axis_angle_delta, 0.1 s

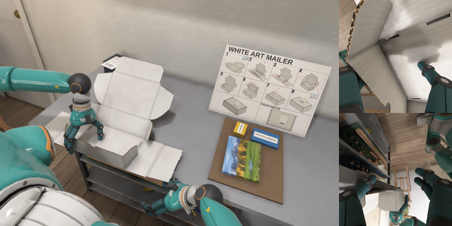R 313 -251 788, 17 69 -71, -97 23 0, 84, tips 0 -51 145, 12 50 147, -12 50 147. L 380 68 830, -22 -4 -98, 89 -41 -18, 102, tips 0 58 146, 12 -61 147, -12 -60 147. Base. Camera -47 -401 1503, 71 24 -67, 37 -93 5

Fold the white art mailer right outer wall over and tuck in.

right position: 0.3 -0.2 3.8; rotation: 0.00 0.00 1.00 4.0; gripper: 8.5; thumb: 0.0 -0.1 0.0; index: 0.0 0.0 0.0; middle: 0.0 0.0 0.0
left position: -0.7 0.2 -1.0; rotation: 0.20 0.93 -0.32 3.1; gripper: 8.7; thumb: 0.0 -0.8 0.2; index: 0.0 0.1 0.1; middle: 0.0 0.1 0.0
base: 0.0 0.0 0.0
